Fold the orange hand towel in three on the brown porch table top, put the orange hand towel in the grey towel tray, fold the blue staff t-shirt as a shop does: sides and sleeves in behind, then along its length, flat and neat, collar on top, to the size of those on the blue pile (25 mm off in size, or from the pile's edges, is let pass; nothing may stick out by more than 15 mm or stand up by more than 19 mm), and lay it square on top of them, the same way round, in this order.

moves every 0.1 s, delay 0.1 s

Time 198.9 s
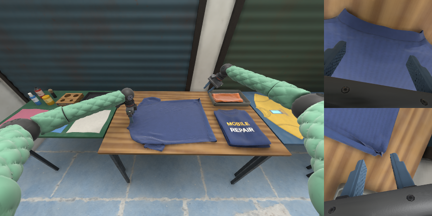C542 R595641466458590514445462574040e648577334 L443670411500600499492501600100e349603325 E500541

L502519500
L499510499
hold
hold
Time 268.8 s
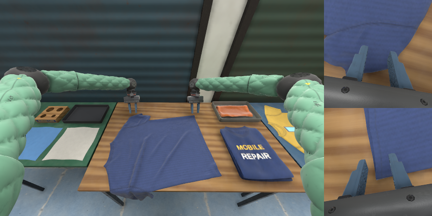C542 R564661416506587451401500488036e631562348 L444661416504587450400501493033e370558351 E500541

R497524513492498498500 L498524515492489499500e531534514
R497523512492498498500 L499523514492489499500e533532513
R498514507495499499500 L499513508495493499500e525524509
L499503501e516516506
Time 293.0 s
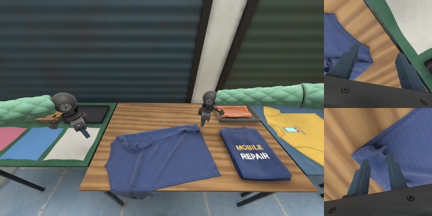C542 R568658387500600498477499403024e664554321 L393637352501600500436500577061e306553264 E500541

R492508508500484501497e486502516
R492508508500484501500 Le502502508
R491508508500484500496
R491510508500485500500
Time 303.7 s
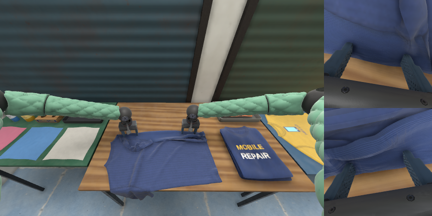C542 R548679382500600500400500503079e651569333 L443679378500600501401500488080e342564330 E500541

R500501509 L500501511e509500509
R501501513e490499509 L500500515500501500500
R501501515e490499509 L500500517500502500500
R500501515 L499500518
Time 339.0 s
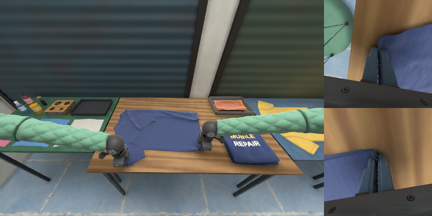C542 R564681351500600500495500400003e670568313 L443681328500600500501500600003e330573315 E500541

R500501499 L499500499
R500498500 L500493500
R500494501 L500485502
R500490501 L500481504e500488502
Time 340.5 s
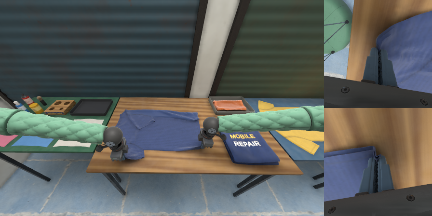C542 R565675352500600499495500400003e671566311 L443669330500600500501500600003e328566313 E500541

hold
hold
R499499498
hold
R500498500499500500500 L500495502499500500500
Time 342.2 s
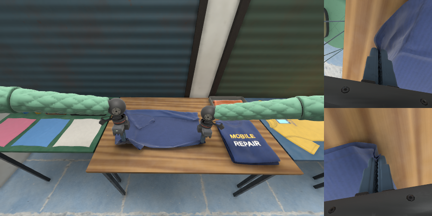C542 R565669359500598479494479402003e666560318 L444646350500598479502521598003e333552320 E500541

R500494508495500500500e491501511 L502487523495501500500
R501495509495500500500e491501511 L501489524495500500500
R501496509495500500500e490500512 L501489525495500500500
R500496508495500500500e488503513 L502491525495501500500
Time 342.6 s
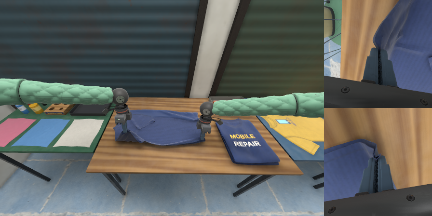C542 R565667363500596471494471404003e663560321 L445641361500596471503529596003e337550325 E500541

R500496509495500500500e488504513 L502493526495501500500
R501497509495500500500e488504513 L501495526496500500500
R500496509495500500500e488504513 L501495526496500500500
R500497509495500500500e488504513 L501496526495500500500
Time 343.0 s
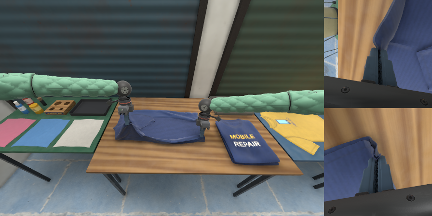C542 R565667367500594465494465407003e661561323 L446640372500594465504535594003e342550329 E500541

R501498509495500500500e489504512 L502499526495501500500
R501499509495500500500e487506513 L502501525495501499500
R500499509495500499500e485505515 L502500525495501499500
R500500508495500500500 L501502525496500500500
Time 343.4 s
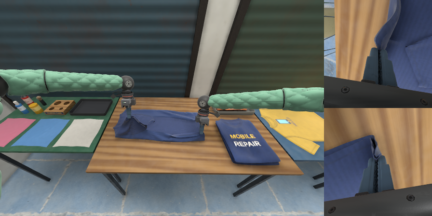C542 R566666371500591458494458410003e658562326 L447639383500590457505543590003e349551336 E500541

R500501507495500500500 L501506524496500500500
R500500507495501500500 L502506523495500500500
R500501508495500500500 L501507522495501500500e526511520
R501501507495500500500 L501508522495501500500e526510521
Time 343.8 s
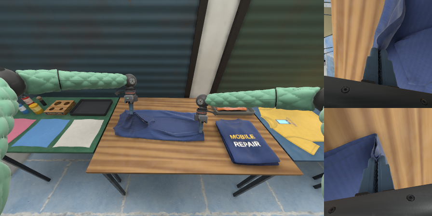C542 R566667375500587451493451413003e654563330 L447642395500587451505549587003e356554342 E500541

R500502507495500500500 L501510521495500500500e528512519
R500502507495500499500e484508514 L501512520495500500500
R500501507495500500500e484504514 L501510520496501500500
R501503506495500500500 L500513518496501500500
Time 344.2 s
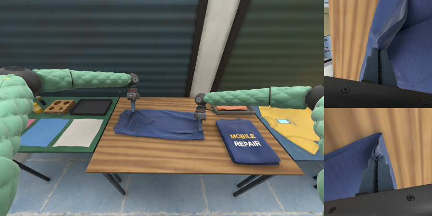C542 R566668379500583444493444417003e650564333 L448646405500583444506556582003e365556348 E500541

R500504504495500499500 L500515516495500500500
R499503505495500500500 L501515515495500499500
R500504505495500500500 L501517514495501500500
R500504504495500500500 L501518513495501500500
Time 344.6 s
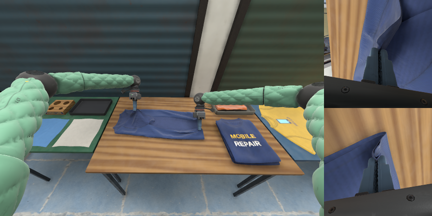C542 R566669382500578438493438422003e646566336 L449652413500578437507562578003e374563353 E500541

R500505503495500500500 L500518511496500500500
R500505502495500499500 L499519509496500500500e532521511
R499504502495500499500 L500519509495501500500
R499505502496500500500 L500520507496501500500
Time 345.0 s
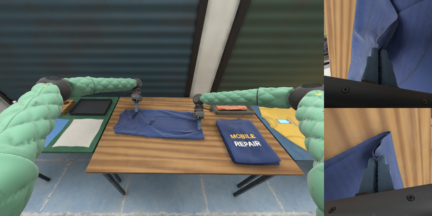C542 R566673384500572431493431428003e641570340 L449663419499572431508569572003e387573358 E500541

R500507501 L500522504
R500505500 L500521502500500499500
R500504500 L499519502
R499503500 L498516501e523516505
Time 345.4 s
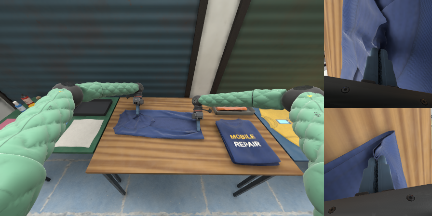C542 R566676384500571429493429430003e640573340 L449672421500570429509571570003e391579358 E500541

R499501499 Le519510505
hold
hold
R499498499
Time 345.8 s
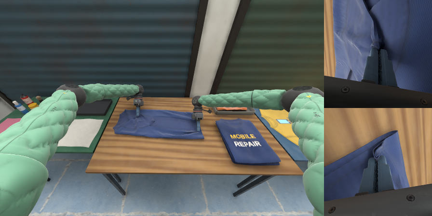C542 R566677385500571429493429429003e639573340 L449675422500571429509571570003e393580359 E500541

hold
hold
R499498500
hold
hold
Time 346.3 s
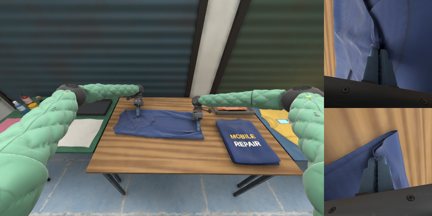C542 R566677385500571429493429429003e639573341 L449675422500571429509571570003e393581359 E500541

hold
R499498497506500500510 L498498498507500500510
R499497496513500500519 L498498497513500500520
R499495495516501500500e511490493 L498496496515500500500
R499496496515500500526 L499496495515500500516
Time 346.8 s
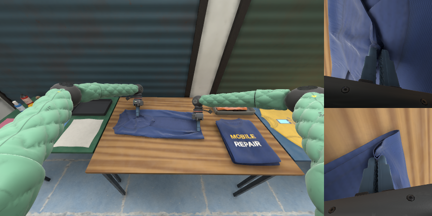C542 R566677384500577436493436423008e643571338 L449675421500577436509563577018e388577357 E500541

R500498497515500500500 L499497497516500500500
R499498497515500500500 L500499497515500500500e488490495
R500500497516500500500 L500500498516500500500
R500501498516500500504 L499501499516500499504
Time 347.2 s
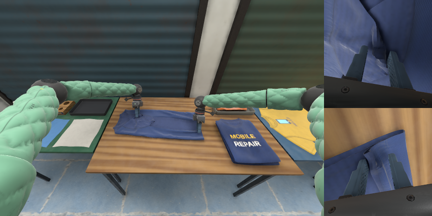C542 R566677383500591459493459409034e652565332 L449675420499591459509541591034e375569353 E500541

R500502497516500500500 L499502498516500499500
R498501498517500500500 L499501498517500500500
R499501498517501500500e507498493 L499502498517500500500
R500501499515501500500 L500502499515500500500e493497496
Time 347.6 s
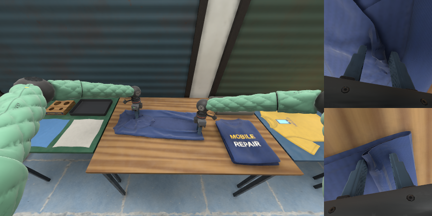C542 R566678383500599483493483402038e658563326 L449677420499599483509517598038e366566348 E500541

R500501505510500500500 L500501506510500500500
R500500512505500500500 L501499514505500500503
R500500516 L501500517
R500500516501500500500 L502500517501500499500
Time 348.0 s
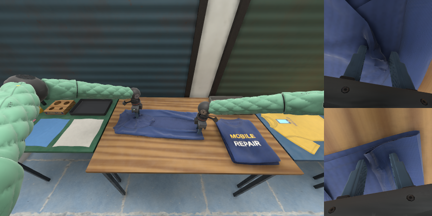C542 R566678387500600496492496400038e658563326 L449677425499600496509504599040e367565349 E500541

R500499515e489501511 L501499516e517506510
R500498514502500499500 L500498516502500500500e516506509
R501498514 L501498516e516508508
R501499514502500500500 L501499515502500500500e517510509
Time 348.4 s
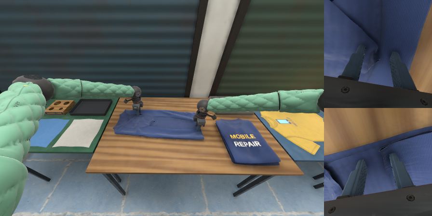C542 R567678393500600498492498400038e656563328 L450677432500600498509502600041e371565351 E500541

R500498516 L502498516502500500497e518508509
R500498514501500500500 L501499515
R500489510 L499491509501500500500
R500480503 L496483501
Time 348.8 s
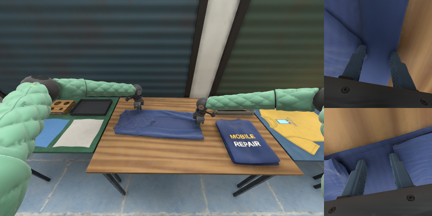C542 R567679400500600499492499400038e654563329 L451677439500600499509501600038e374567353 E500541

R499474500501500500500 L495477499
R499474500 L494477497
R505478502 L481479494e492494496
R510481505e500493500 L467481490500500500503e481492489
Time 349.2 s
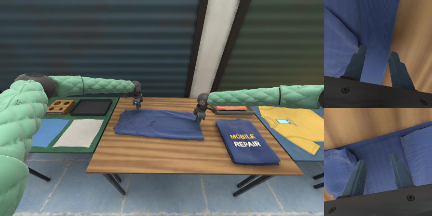C542 R567670401500600500492500400038e656560328 L449670439500600500509500600038e371563351 E500541

R513481506 L461482487e477494486
R513480505 L460481487e477495485
R513480505 L460481487e477493484
R512481505 L462481487
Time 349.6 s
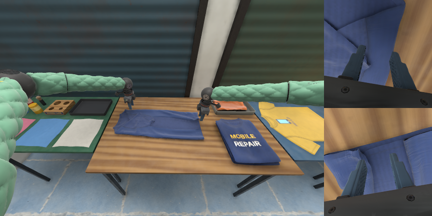C542 R574660404500600500492500400038e660554324 L432660434500600500509500600041e355555341 E500541

R513482505 L462481487
R514483505 L462482487
R514480506 L461481487e481494482
R512482504 L464483488
